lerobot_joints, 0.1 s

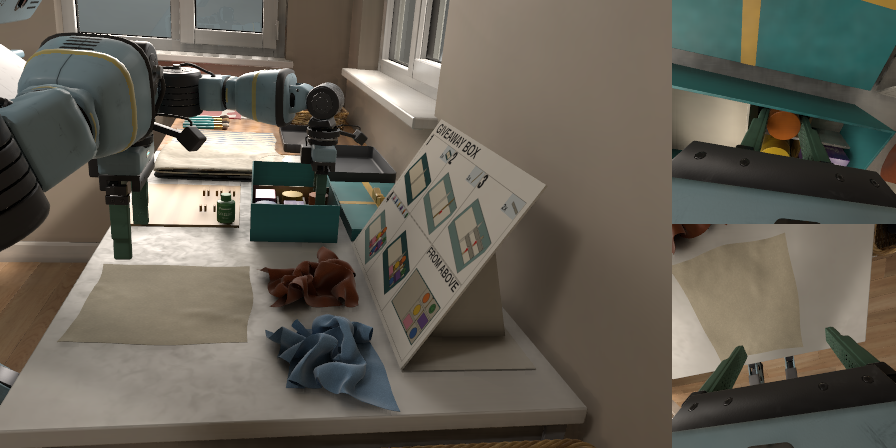R joints 139 43 -82 125 108 -98 84, 402 -158 150, 0 0 -100, 0 -100 0, 110. L joints 129 23 -94 41 94 -91 17, 706 285 58, 0 0 -100, -2 -100 0, 41. Torso joints 264. Base. Camera 552 -887 444, 15 92 -35, 99 -14 7
{"right_j1.pos": 139.0, "right_j2.pos": 42.9, "right_j3.pos": -81.8, "right_j4.pos": 125.3, "right_j5.pos": 108.0, "right_j6.pos": -98.2, "right_j7.pos": 84.4, "right_grip.pos": 100, "left_j1.pos": 129.4, "left_j2.pos": 22.8, "left_j3.pos": -93.7, "left_j4.pos": 41.3, "left_j5.pos": 94.0, "left_j6.pos": -91.2, "left_j7.pos": 17.4, "left_grip.pos": 37, "t1.pos": 264.3, "forward.pos": 0.0, "left.pos": 0.0, "turn_left.pos": 0.0}

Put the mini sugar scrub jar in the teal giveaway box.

{"right_j1.pos": 139.0, "right_j2.pos": 42.9, "right_j3.pos": -81.8, "right_j4.pos": 125.3, "right_j5.pos": 108.0, "right_j6.pos": -98.2, "right_j7.pos": 84.4, "right_grip.pos": 100, "left_j1.pos": 129.3, "left_j2.pos": 22.8, "left_j3.pos": -93.7, "left_j4.pos": 41.3, "left_j5.pos": 94.0, "left_j6.pos": -91.2, "left_j7.pos": 17.4, "left_grip.pos": 43, "t1.pos": 264.2, "forward.pos": 0.1, "left.pos": 0.1, "turn_left.pos": 0.0}
